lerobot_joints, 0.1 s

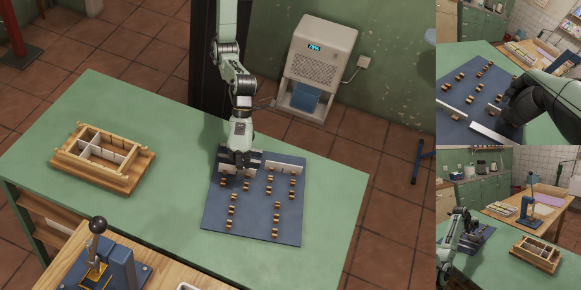R joints -10 12 106 -6 -81 21, 645 100 97, 2 13 -99, 98 -18 0, 14, tips 19 40 149, 31 73 150, 8 73 150, -13 48 79. Torso joints 730. Base. Camera 1602 -65 1333, -64 4 -77, -2 100 7
{"j1.pos": -9.5, "j2.pos": 12.2, "j3.pos": 106.1, "j4.pos": -6.1, "j5.pos": -81.3, "j6.pos": 21.2, "grip.pos": 12, "thumb_x.pos": 19.0, "thumb_y.pos": 39.7, "thumb_z.pos": 148.7, "index_x.pos": 30.6, "index_y.pos": 72.7, "index_z.pos": 150.1, "middle_x.pos": 7.8, "middle_y.pos": 72.5, "middle_z.pos": 150.3, "ring_x.pos": -13.3, "ring_y.pos": 48.1, "ring_z.pos": 79.3, "t1.pos": 730.0, "forward.pos": 0.0, "left.pos": 0.0, "turn_left.pos": 0.0}

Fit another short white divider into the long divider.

{"j1.pos": -9.7, "j2.pos": 11.8, "j3.pos": 105.0, "j4.pos": -4.9, "j5.pos": -79.2, "j6.pos": 20.5, "grip.pos": 12, "thumb_x.pos": 19.0, "thumb_y.pos": 38.9, "thumb_z.pos": 148.8, "index_x.pos": 30.7, "index_y.pos": 72.1, "index_z.pos": 150.1, "middle_x.pos": 7.8, "middle_y.pos": 72.5, "middle_z.pos": 150.3, "ring_x.pos": -13.3, "ring_y.pos": 48.1, "ring_z.pos": 79.4, "t1.pos": 730.0, "forward.pos": 0.0, "left.pos": 0.0, "turn_left.pos": 0.0}
